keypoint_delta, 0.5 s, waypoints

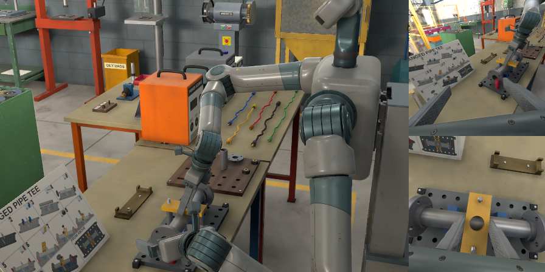R -78 886 1513, -32 94 11, 32 0 95, 56. L -106 725 1090, -42 41 81, 89 0 46, 128. Base. Camera 986, 0 38 92, 100 1 0

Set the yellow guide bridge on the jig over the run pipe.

R500492500503500509497500490 L500500500500500500500500500 B500500500
